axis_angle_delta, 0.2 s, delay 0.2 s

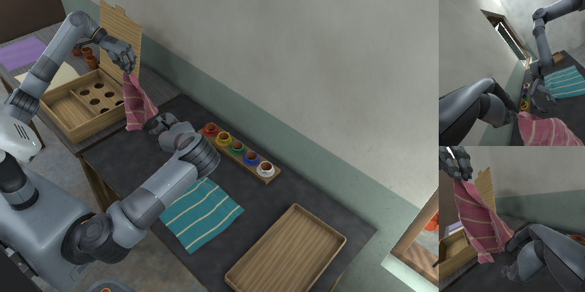R 608 81 957, -23 75 -61, 96 28 -2, 31, tips 17 23 123, 26 70 125, 6 70 124, -15 71 121. L 653 213 1151, 7 -28 -96, -21 93 -29, 0, tips 15 -41 124, 24 -49 124, 6 -48 125, -13 -47 121. Base. Camera -138 -661 1945, 59 35 -73, 52 -86 0

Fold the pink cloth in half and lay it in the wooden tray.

right position: -1.2 0.9 0.3; rotation: -0.11 -0.19 -0.98 5.8; gripper: 3.1; thumb: 0.0 0.0 0.0; index: 0.0 0.0 0.0; middle: 0.0 0.0 0.0; ring: 0.0 0.0 0.0
left position: 0.0 0.0 0.1; thumb: 0.5 -2.3 -1.0; index: -0.1 1.2 -0.6; middle: 0.0 0.8 -0.4; ring: 0.0 0.0 0.0
